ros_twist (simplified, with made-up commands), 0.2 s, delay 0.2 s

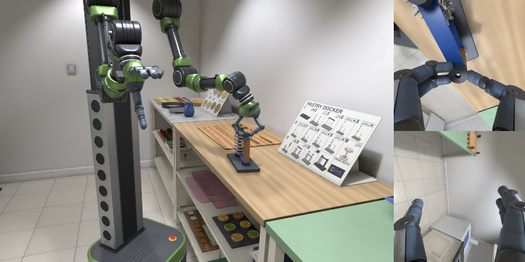R 534 -537 374, 74 -50 -45, 38 -25 89, 126, tips 0 -75 146, 12 74 147, -12 74 147. L 614 29 151, -2 1 -100, 99 12 -2, 19, tips 0 18 128, 12 -18 131, -12 -18 130. Base. Camera 966 -1069 482, -46 85 -26, 88 48 1

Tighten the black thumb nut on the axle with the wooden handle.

right_twist: {linear: {x: 0.000, y: 0.000, z: 0.000}, angular: {x: 0.00, y: 0.00, z: 0.00}}
right_gripper: {position: 0.126}
right_thumb: {thumb_x: 0.000, thumb_y: 0.000, thumb_z: 0.000}
right_index: {index_x: 0.000, index_y: 0.000, index_z: 0.000}
right_middle: {middle_x: 0.000, middle_y: 0.000, middle_z: 0.000}
left_twist: {linear: {x: 0.000, y: 0.000, z: 0.000}, angular: {x: 0.00, y: 0.00, z: 0.00}}
left_gripper: {position: 0.005}
left_thumb: {thumb_x: 0.000, thumb_y: 0.000, thumb_z: 0.000}
left_index: {index_x: 0.000, index_y: 0.000, index_z: 0.000}
left_middle: {middle_x: 0.000, middle_y: 0.000, middle_z: 0.000}
cmd_vel: {linear: {x: 0.000, y: 0.000}, angular: {z: 0.00}}
